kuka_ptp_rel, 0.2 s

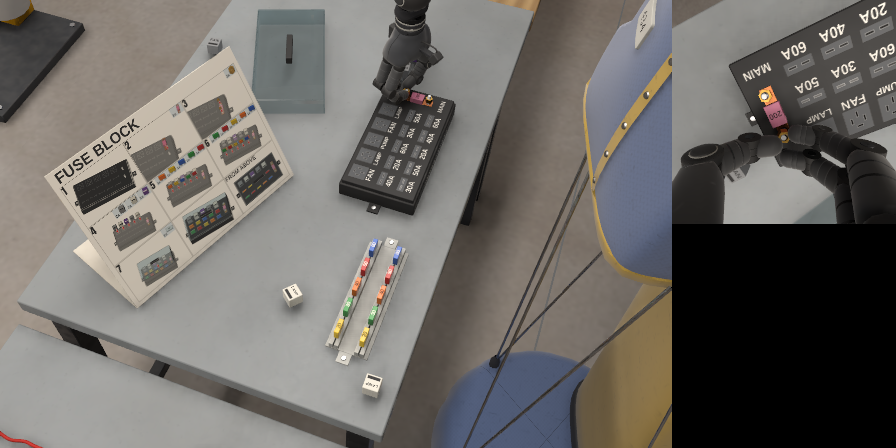R joints 67 77 -106 123 -59 -24 82, 438 -475 58, 0 0 -100, 67 74 0, 1, tips 0 -13 158, 15 14 160, -15 6 158. Torso joints 942. Base. Camera 462 737 1251, 6 -58 -81, -99 -10 0

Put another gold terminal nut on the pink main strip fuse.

PTP_REL {A1 -0.36, A2 -0.30, A3 -0.08, A4 -0.43, A5 0.46, A6 -0.13, A7 -0.23}
GRIP(0.5)
SET_thumb({thumb_x 0.0, thumb_y 1.5, thumb_z -1.0})
SET_index({index_x 0.0, index_y -1.5, index_z -1.0})
SET_middle({middle_x 0.0, middle_y -1.4, middle_z -1.1})
